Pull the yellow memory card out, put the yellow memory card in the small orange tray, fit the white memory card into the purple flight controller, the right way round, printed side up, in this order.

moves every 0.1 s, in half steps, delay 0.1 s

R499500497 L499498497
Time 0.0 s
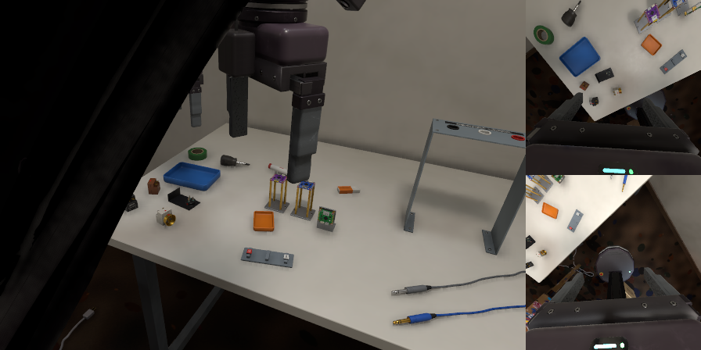C529 R501540334500600500552500414110e507473258 L459568436500600500552500414110e392485401

R499494497 L499494497
R500484496e500484504 L499482497e506484501
R498468495e503468504 L499466497e505468503
R497456496e501458503 L498454495e504458500
R497448496e495456504 L498446495e505454498
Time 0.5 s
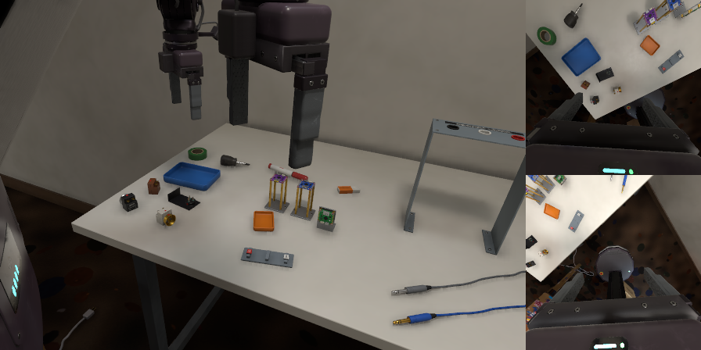C529 R501535334500600500552500414110e506470258 L459563436500600500552500414110e393481401

R499448497e495456504 L499448497e507454499
R499452497e497456505 L499452497e507456499
R499460497e500460504 L499460497e506460501
R499460497e500460504 L499458497e506460501
R500460496e501460503 L499458497e505460503
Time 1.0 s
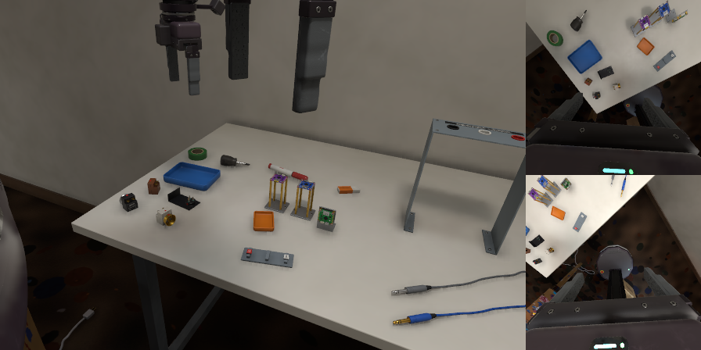C529 R501522334500600500552500414110e506457258 L459551436500600500552500414110e393469400

R500458496e501460503 L500456496e505458503
R497462496e503462504 L498460495e505460503
R497470496e507464504 L497470496e504464505
R499484497e507478504 L499484497e506478505
hold
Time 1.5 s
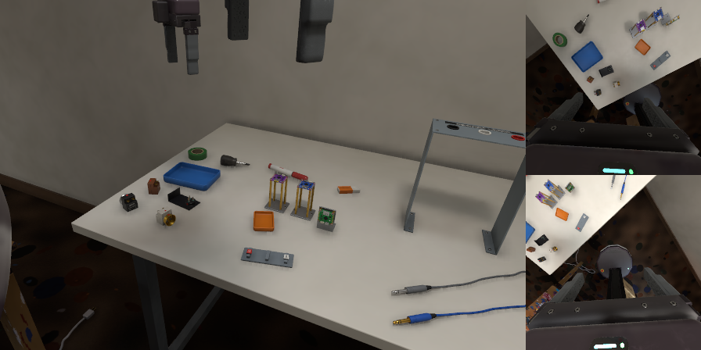C529 R501513334500600500552500414110e506447258 L459541436500600500551500414110e392458401

hold
hold
hold
hold
R498498495 L497498496
